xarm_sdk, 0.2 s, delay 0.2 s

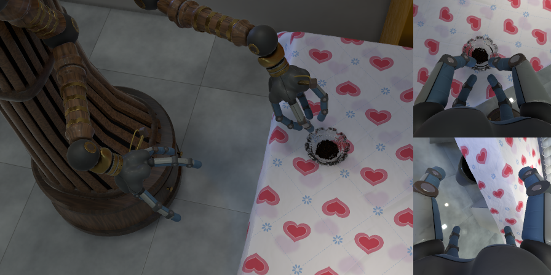R 458 -343 814, 71 18 -68, 33 -94 10, 195, tips 0 -110 179, 109 0 179, 0 109 179, -109 0 179. L 806 -99 867, 54 -31 -78, 13 -89 44, 46, tips 0 33 179, 33 0 179, 0 -33 179, -33 0 179. Camera 814 -973 2276, -17 47 -87, 97 22 -7
right.set_servo_cartesian([457.5, -343.0, 814.3, 171.7, -46.5, 25.7])
right.set_gripper_position(850)
right.move_thumb(0.0, -109.6, 178.9)
right.move_index(109.4, 0.0, 179.0)
right.move_middle(0.0, 109.4, 179.0)
right.move_ring(-109.4, 0.0, 179.0)
left.set_servo_cartesian([805.7, -99.2, 866.8, 150.8, -26.2, 22.1])
left.set_gripper_position(198)
left.move_thumb(0.0, 32.6, 178.8)
left.move_index(32.5, 0.0, 178.7)
left.move_middle(0.0, -32.5, 178.7)
left.move_ring(-32.6, 0.0, 178.7)

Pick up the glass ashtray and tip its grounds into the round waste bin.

right.set_servo_cartesian([458.0, -343.3, 792.9, 171.6, -46.5, 25.8])
left.set_servo_cartesian([805.9, -98.7, 844.7, 150.9, -26.2, 22.1])
left.set_gripper_position(199)
left.move_thumb(0.0, 33.2, 179.2)
left.move_index(33.0, 0.0, 179.4)
left.move_middle(0.0, -33.0, 179.3)
left.move_ring(-33.1, 0.0, 179.3)
